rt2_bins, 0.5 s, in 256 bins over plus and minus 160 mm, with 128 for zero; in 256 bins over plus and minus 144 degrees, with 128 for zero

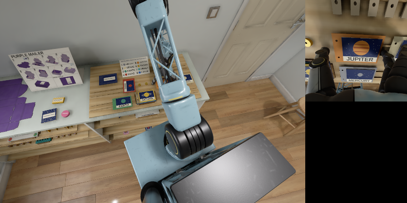R 584 -219 41, 1 0 -100, -25 -97 0, 152, tips 0 -93 176, 30 124 157, 0 90 178, -30 125 157. Camera -1 174 940, 44 -21 -87, -44 -90 0

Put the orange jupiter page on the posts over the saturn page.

0 128 127 121 128 128 128 0 128 128 128 128 128 128 128 128 128 128 128 128
